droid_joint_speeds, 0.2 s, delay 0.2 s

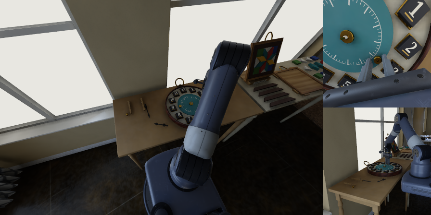R joints 40 53 78 0 49 83, 454 -323 53, 0 0 -100, 84 -54 0, 27. Torso joints 516. Base. Camera 10 130 734, 56 -18 -81, -30 -95 0

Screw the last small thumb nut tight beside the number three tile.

[0.00, 0.01, -0.01, -0.01, 0.01, -2.05, 0.76, 0.000, 0.000, 0.000, 0.00]
